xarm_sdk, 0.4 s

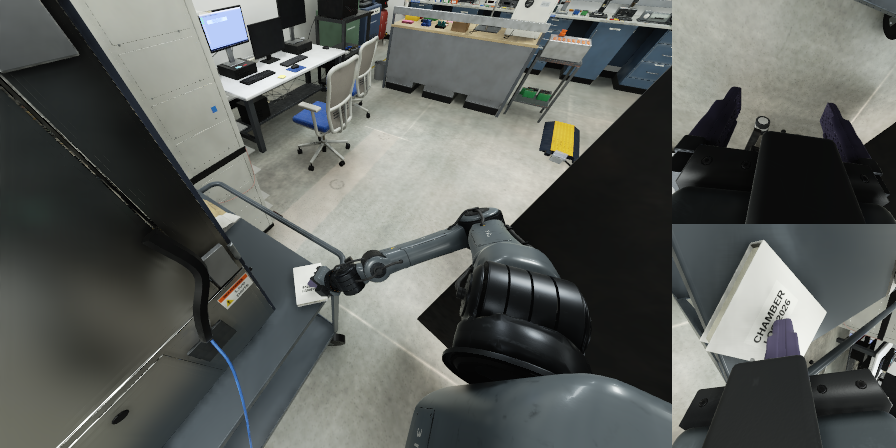R 417 -309 989, 65 2 -76, 76 2 65, 0. L 205 247 847, 0 0 -100, 0 -100 0, 94. Base. Head -62 52. Camera 195 -66 1726, 29 -54 -79, -88 -47 0
right.set_servo_cartesian([417.4, -309.2, 988.7, 139.6, -0.2, 91.6])
right.set_gripper_position(0)
left.set_servo_cartesian([204.9, 247.1, 847.0, 180.0, 0.0, 0.0])
left.set_gripper_position(850)
base.move(0.0, 0.0, 0.0)
head.move(-61.9, 52.0)

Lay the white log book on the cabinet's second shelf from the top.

right.set_servo_cartesian([375.8, -297.9, 985.7, 140.0, -0.2, 91.7])
right.set_gripper_position(1)
left.set_servo_cartesian([204.5, 247.5, 847.0, 180.0, 0.0, 0.0])
